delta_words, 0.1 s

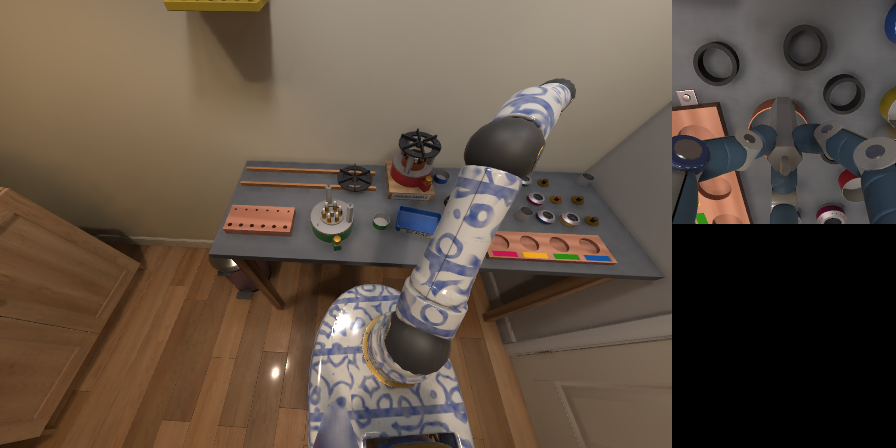R 478 505 512, 1 100 2, 64 -2 77, 12, tips 0 -14 145, 12 7 146, -13 7 146. Base. Camera 671, 0 83 56, 100 0 0

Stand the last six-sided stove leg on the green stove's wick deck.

R left 54 up 13 near 10 tipnear 1 ccw 17 open 4t500522486i471483476m530482476 B500500500
